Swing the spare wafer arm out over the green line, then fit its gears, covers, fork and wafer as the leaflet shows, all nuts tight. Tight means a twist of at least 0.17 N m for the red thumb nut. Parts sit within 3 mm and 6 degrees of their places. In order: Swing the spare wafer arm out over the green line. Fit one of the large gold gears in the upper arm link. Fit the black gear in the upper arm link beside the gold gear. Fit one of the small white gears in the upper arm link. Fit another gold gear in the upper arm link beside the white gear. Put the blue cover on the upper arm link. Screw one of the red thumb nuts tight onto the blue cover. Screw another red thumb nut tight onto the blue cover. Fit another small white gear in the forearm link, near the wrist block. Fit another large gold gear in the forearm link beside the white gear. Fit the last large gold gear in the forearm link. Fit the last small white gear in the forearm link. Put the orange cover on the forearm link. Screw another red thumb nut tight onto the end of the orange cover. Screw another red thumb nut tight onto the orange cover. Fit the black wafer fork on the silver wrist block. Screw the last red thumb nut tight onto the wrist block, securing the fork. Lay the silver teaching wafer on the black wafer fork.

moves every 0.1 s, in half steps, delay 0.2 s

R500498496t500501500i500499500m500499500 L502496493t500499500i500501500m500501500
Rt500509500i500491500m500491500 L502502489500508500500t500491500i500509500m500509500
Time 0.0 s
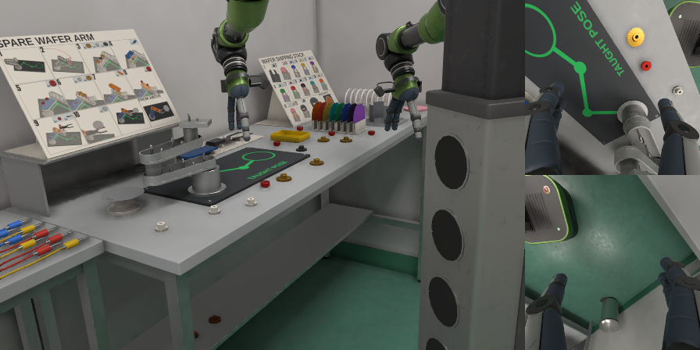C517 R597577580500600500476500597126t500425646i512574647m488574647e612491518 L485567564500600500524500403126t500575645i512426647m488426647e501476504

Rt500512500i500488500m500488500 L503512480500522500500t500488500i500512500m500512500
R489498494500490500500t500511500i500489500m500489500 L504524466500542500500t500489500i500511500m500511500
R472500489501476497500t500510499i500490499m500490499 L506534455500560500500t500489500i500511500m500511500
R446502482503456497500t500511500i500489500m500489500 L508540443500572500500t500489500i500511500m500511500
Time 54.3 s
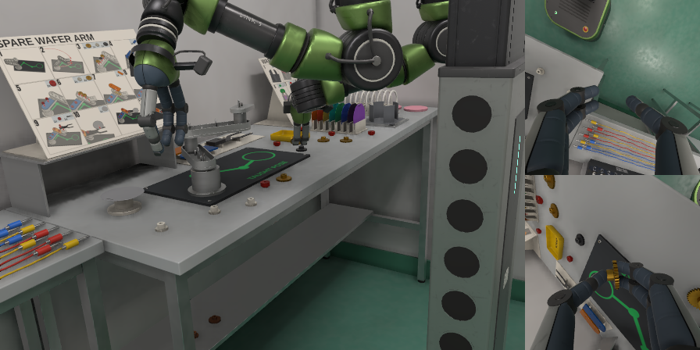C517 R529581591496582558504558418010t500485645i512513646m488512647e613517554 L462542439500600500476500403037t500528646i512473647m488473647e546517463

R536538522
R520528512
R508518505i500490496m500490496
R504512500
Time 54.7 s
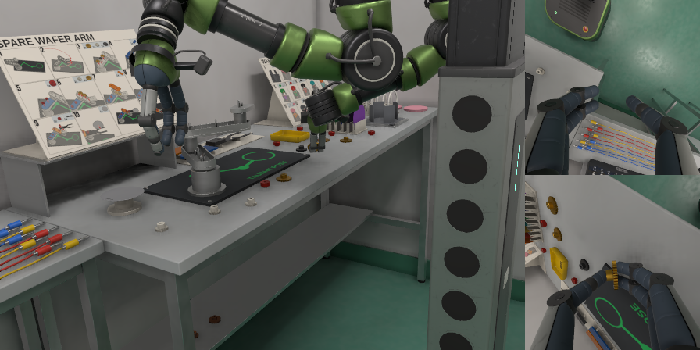C517 R538589598499580560500560420010t500485645i512512646m488511646e616516553 L462542439500600500476500403037t500528646i512473647m488473647e547517463

hold
hold
hold
hold
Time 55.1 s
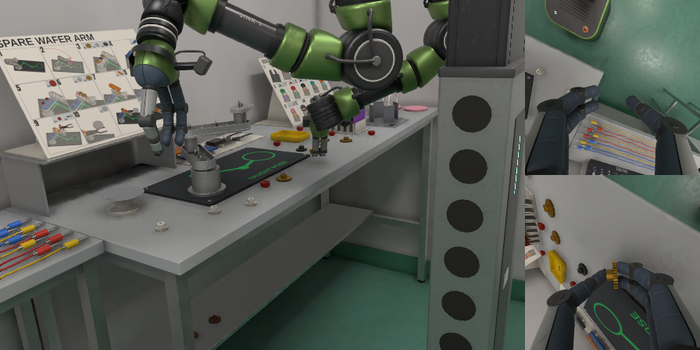C517 R539591598500580560500560420010t500485645i512512646m488511646e615517553 L462542439500600500476500403037t500528646i512473647m488473647e547517463

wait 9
R500502500
R499506498
R499510498
R499512498
R500512500
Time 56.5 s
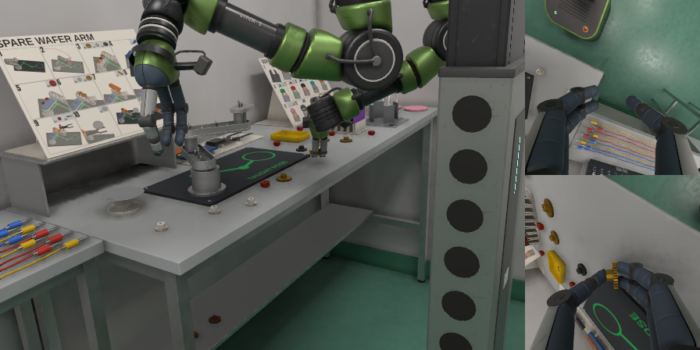C517 R539592598500580560500560420010t500485645i512512646m488511646e615517553 L462542439500600500476500403037t500528646i512473647m488473647e547517463

R500512500
R500512500
R499512498
R499510498
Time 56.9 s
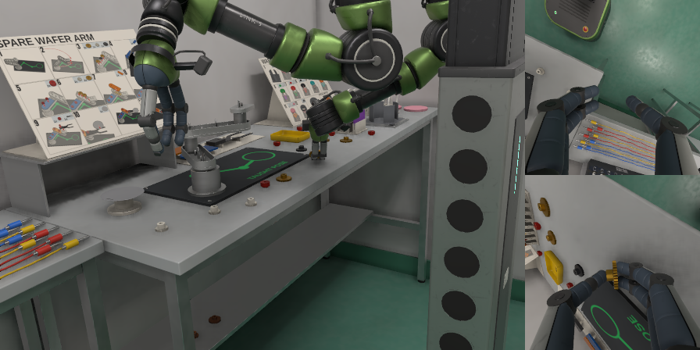C517 R538594598500580560500560420010t500485645i512512646m488511646e613517553 L462542439500600500476500403037t500528646i512473647m488473647e547517463

hold
R502504499
R502498499
R503498501
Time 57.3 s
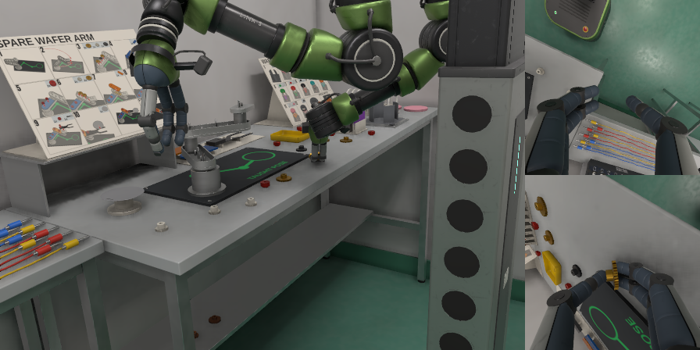C517 R538595598500580560500560420010t500485645i512512646m488511646e612517553 L462542438500600500476500403037t500528646i512473647m488473647e547517463

hold
hold
hold
hold
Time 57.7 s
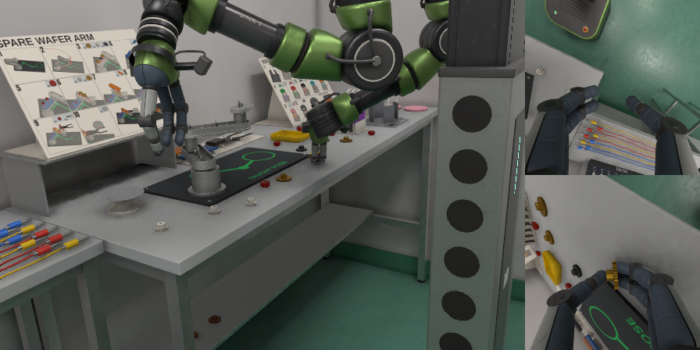C517 R538595598500580560500560420010t500485645i512512646m488511646e613517553 L462542439500600500476500403037t500528646i512473647m488473647e547517463

R502498495t500507498i500494498m500494498
R501496491t500501500i500499500m500499500
R502494489t500499500i500501500m500501500
R501492487t500498500i500502500m500502500
R501490487t500497499i500503499m500503499
R501490485t500494500i500507500m500508500
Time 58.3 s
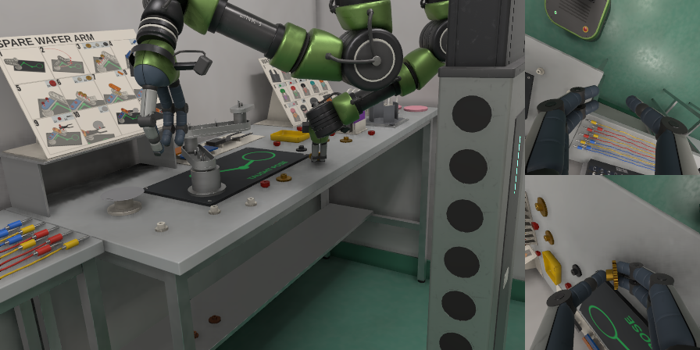C517 R538594597500580560500560420013t500483645i512514647m488513647e613517553 L462542439500600500476500403037t500528646i512473647m488473647e547517463

R501492485t500494500i500508500m500509500
R501492485
R503492486
R501492487
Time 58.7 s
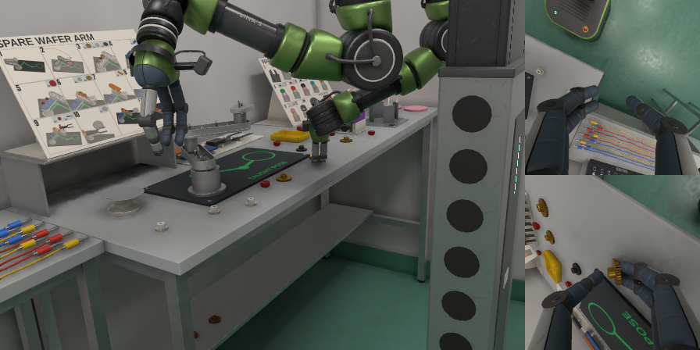C517 R538593594500580560500560420026t500477645i512521646m488521647e613517554 L462542439500600500476500403037t500528646i512473647m488473647e546517463

R501492487
R501490485
R502488482
R501484480
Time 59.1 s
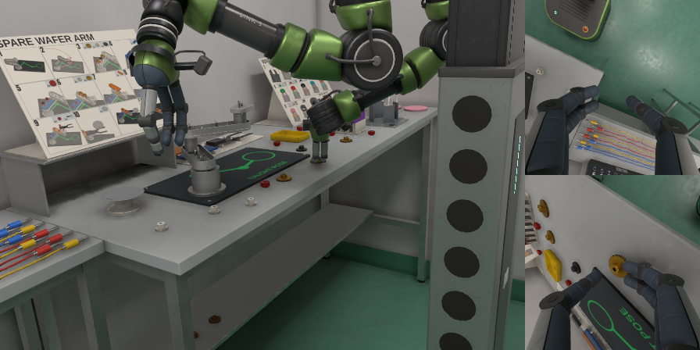C517 R538592592500580560500560420030t500476645i512523646m488523647e614517554 L462542439500600500476500403037t500528646i512473647m488473647e547517463

R503480486
R502478493
R503482497
R502486499
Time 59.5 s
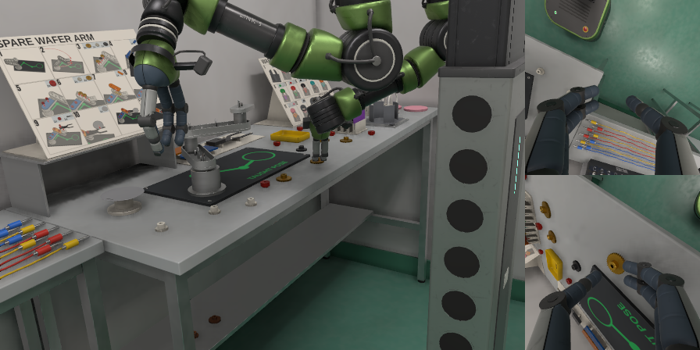C517 R538589590500580560500560420030t500476645i512523646m488523647e615517555 L462542439500600500476500403037t500528646i512473647m488473647e547517463

R502492499
hold
hold
hold
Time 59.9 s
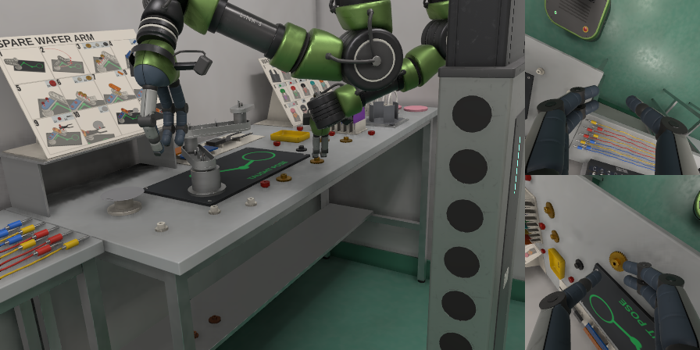C517 R538587590500580560500560420030t500476645i512523646m488523647e615517555 L462542439500600500476500403037t500528646i512473647m488473647e547517463

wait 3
R503478501497500499500t500495500i500505500m500505500 L506498526500508500500
R506456504494504500500 L510496554500518500500
R520432520485516501500 L518492592500532500500
R537420540477532502500i500502500 L523490617500542500500
R557418560474546504500 L527490633500548500500
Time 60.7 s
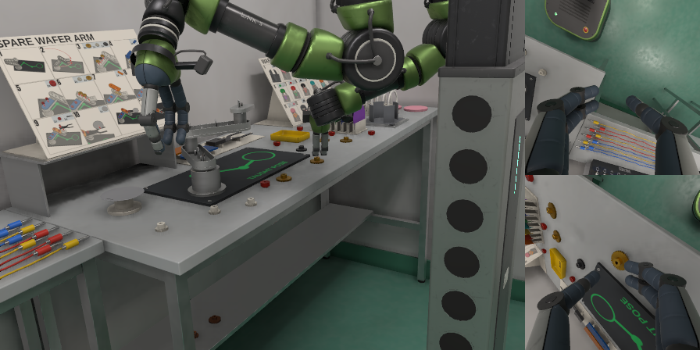C517 R539583590500581559499559419037t500472645i512526646m488527647e618516555 L462542443500600500471500404037t500528646i512473647m488473647e549517462

R565420569472554504500 L528490639502550499500
R573426573472558506500 L528492641502552499500
R573432575473558508500 L530494641502554499500
R575436574476558511500 L538498627502556499500
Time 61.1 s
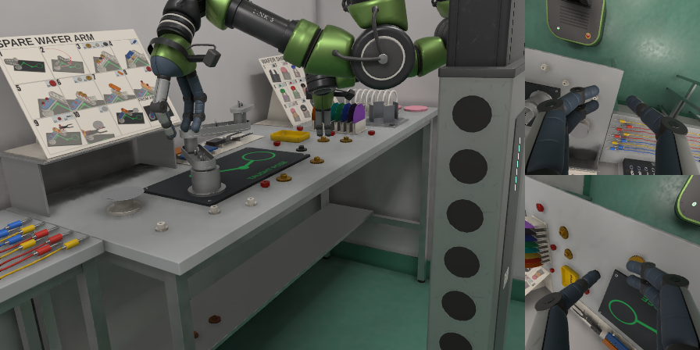C517 R547571599511589544478546414039t500471645i512527646m488528647e621515549 L466541464500600499448499415037t500528646i512473647m488473647e552516456

R577438571479556512500 L545504607502558499500
R581440567480554514500 L547508578502554499500
R586442563480550514500 L543510552504546499500
R593444559482544515500 L536508531504536500500
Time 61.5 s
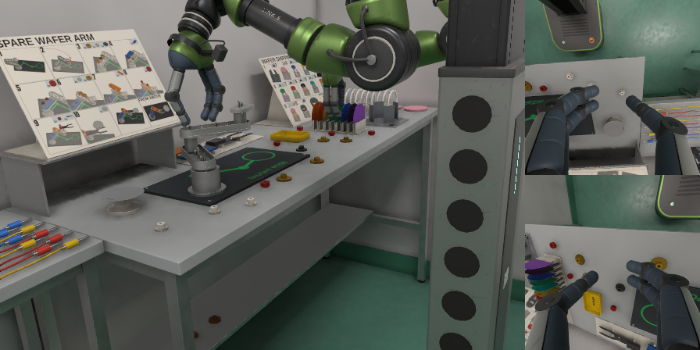C517 R559561610517595527449532420039t500471645i512528646m488528647e617516542 L472541483500600499425499434037t500528646i512473647m488473647e552516449

R597446553482538515500 L528508517502526499500
R601450545485532516500 L516504509502516499500
R603452540485528516500
R600456537487524516500
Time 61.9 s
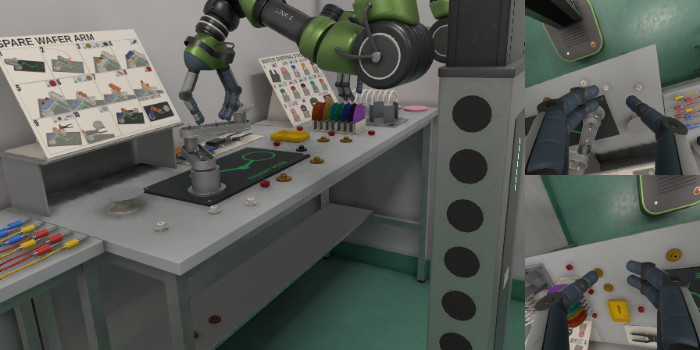C517 R573552619513598512429517431039t500471645i512528646m488528647e610516538 L477542489500600500413500450037t500528646i512473647m488473647e554514445

R592460533489520515500
R576466526492516512500
R561474520493512509500
R546480514496510506500
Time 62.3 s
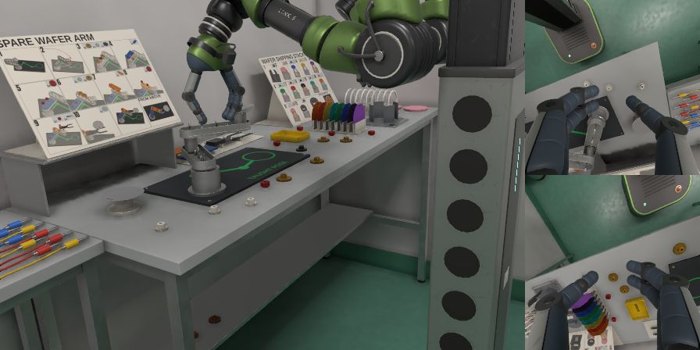C517 R588546624504600503420505440039t500471645i512528646m488528647e604517537 L477542489501600500412501452037t500528646i512473647m488473647e555514444

R534486511497506503500
R521492505499504503500
hold
hold
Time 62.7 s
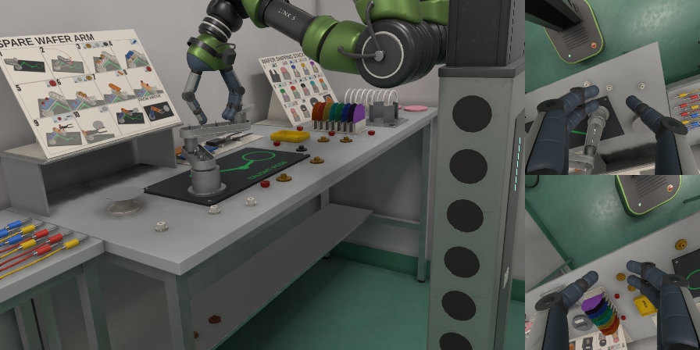C517 R595543627500600500417500444039t500471645i512528646m488528647e601517539 L477542489501600500412501452037t500528646i512473647m488473647e555514444

hold
hold
B503497500
B510490500
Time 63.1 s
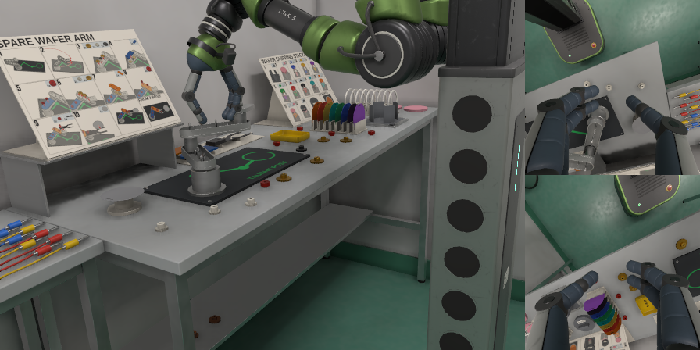C517 R596542627500600500417500445039t500471645i512528646m488528647e601517539 L477542489501600500412501452037t500528646i512473647m488473647e555514444

B521480500
B531470501
R498506516 L498500516498500501500 B539463501
R498506516497500499500 B542460501
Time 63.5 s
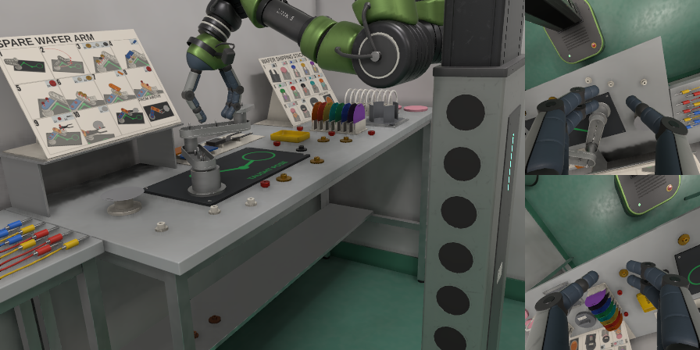C517 R594541636500600501417500445039t500471645i512528646m488528647e599517550 L476542498500600501412501452037t500528646i512473647m488473647e553514455

R498502507 B542460501
B538464501
B531471500
B521480500
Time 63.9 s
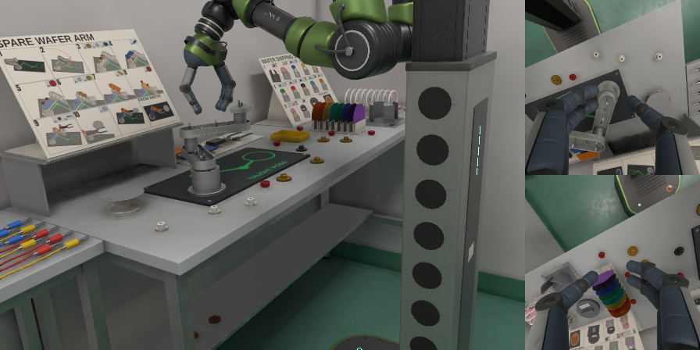C517 R588543663500600499417500445039t500471645i512528646m488528647e594517574 L470542525500600500412500452037t500528646i512473647m488473647e548514479

B510490500
hold
L503500490
hold
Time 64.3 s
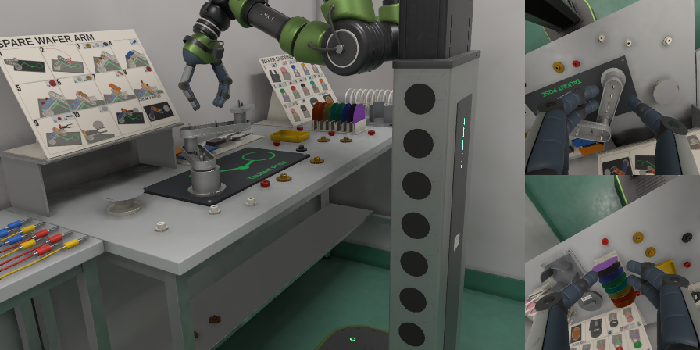C517 R587542670500600500417500445039t500471645i512528646m488528647e593517581 L469542532500600500412500452037t500528646i512473647m488473647e547514486

hold
hold
hold
hold
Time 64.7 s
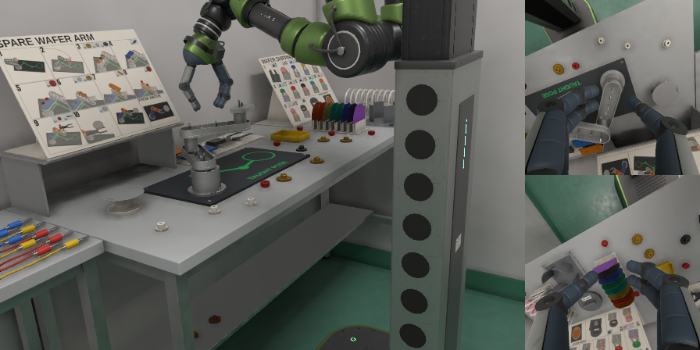C517 R587542669500600500417500445039t500471645i512528646m488528647e593517582 L469542531500600500412500452037t500528646i512473647m488473647e547514486

hold
hold
hold
hold
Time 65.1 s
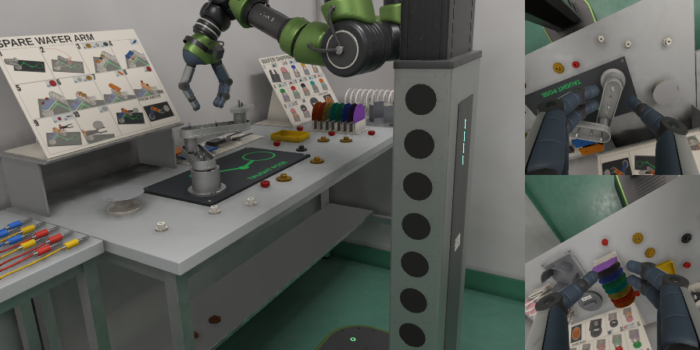C517 R587542669500600500417500445039t500471645i512528646m488528647e593517582 L469542531500600500412500452037t500528646i512473647m488473647e547514486

hold
L512508510500514500500
L525520520500532500500
L543534535500554500500
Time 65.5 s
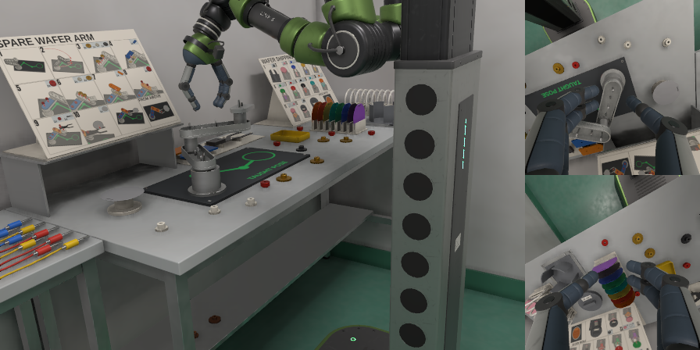C517 R587542669500600500417500445039t500471645i512528646m488528647e593517582 L469543532500600500412500453037t500528646i512473647m488473647e547514486

L558544544500572500500
L567550552500582500500
L571554556502588499500
L573556558502590499500
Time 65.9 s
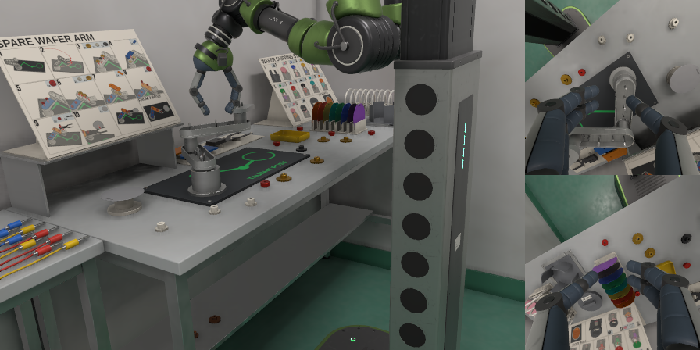C517 R587542669500600500417500445039t500471645i512528646m488528647e593517582 L477549538500600499401500485037t500528646i512473647m488473647e549511477

L574558559502592499500
L573558562502592499500
L572558565502592499500
L568558571502590499500
